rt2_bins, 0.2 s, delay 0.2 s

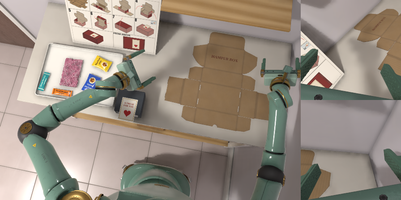R 736 -399 971, 91 -15 -39, 2 -92 40, 110. L 614 143 991, 70 -59 -40, -71 -50 -50, 110. Base. Camera 273 60 1923, 21 5 -98, 18 -98 -1

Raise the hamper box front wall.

0 128 128 128 128 128 128 0 128 128 126 127 130 129 0 128 128 128
